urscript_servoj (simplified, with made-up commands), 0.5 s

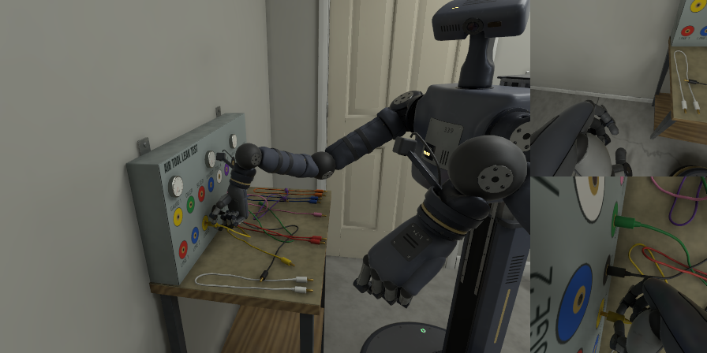R joints 56 8 -36 67 32 -88 171, 725 -74 930, 72 48 -50, -32 -40 -86, 1, tips 15 36 106, 18 57 109, 6 45 63, -10 43 56, -22 42 51. L joints 27 69 -3 113 82 -95 46, 451 362 1039, -22 -39 -89, -94 -17 31, 11, tips 17 -28 106, 18 -65 108, 7 -43 75, -10 -40 66, -22 -39 60. Torso joints 683. Base. Camera 683 733 1369, -13 -93 -35, -99 15 -5
right: servoj([0.9855, 0.1378, -0.6316, 1.1737, 0.5613, -1.5339, 2.9823])
right: rq_move(253)
right: set_thumb([0.015, 0.036, 0.106])
right: set_index([0.018, 0.057, 0.109])
right: set_middle([0.006, 0.045, 0.063])
right: set_ring([-0.010, 0.043, 0.056])
right: set_little([-0.022, 0.042, 0.051])
left: servoj([0.4776, 1.2011, -0.0480, 1.9681, 1.4322, -1.6542, 0.8081])
left: rq_move(226)
left: set_thumb([0.017, -0.028, 0.106])
left: set_index([0.018, -0.065, 0.108])
left: set_middle([0.007, -0.043, 0.075])
left: set_ring([-0.010, -0.040, 0.066])
left: set_little([-0.022, -0.039, 0.060])
set_torso([0.683])
set_base([0.000, 0.000, 0.0000])

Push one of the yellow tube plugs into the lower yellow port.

right: servoj([0.9383, -0.0244, -0.4108, 1.1284, 0.2044, -1.5867, 2.9968])
right: set_thumb([0.022, 0.062, 0.086])
right: set_index([0.025, 0.030, 0.085])
left: servoj([0.4906, 1.1951, -0.0616, 1.9678, 1.4255, -1.6576, 0.8120])
left: set_thumb([0.017, -0.028, 0.107])
left: set_index([0.017, -0.066, 0.107])
left: set_ring([-0.010, -0.040, 0.067])
left: set_little([-0.021, -0.039, 0.059])
set_base([0.000, 0.000, -0.0004])
